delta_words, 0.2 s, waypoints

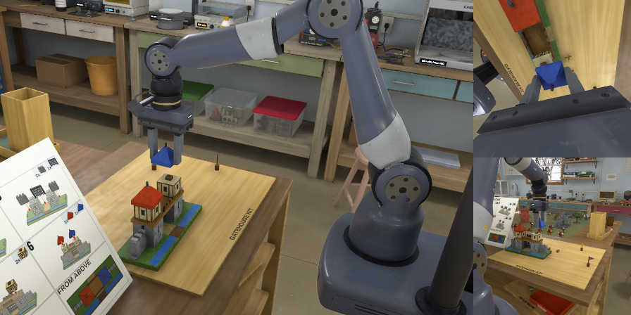R -127 452 887, 0 100 0, -94 0 34, 48. Base. Camera 622, 3 45 89, 100 -7 0

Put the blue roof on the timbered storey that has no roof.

R right 9 down 11 near 16 ccw 3 close 6 B500500500
